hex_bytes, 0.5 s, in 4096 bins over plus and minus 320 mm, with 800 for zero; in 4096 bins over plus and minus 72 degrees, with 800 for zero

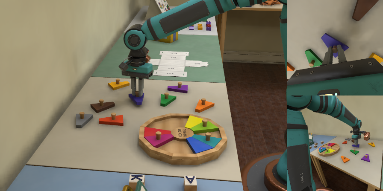R -26 591 1360, 0 100 0, -93 0 38, 16. Camera 632, 0 41 91, 100 0 0

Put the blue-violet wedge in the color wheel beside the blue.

9616BB6F780281349CFFF
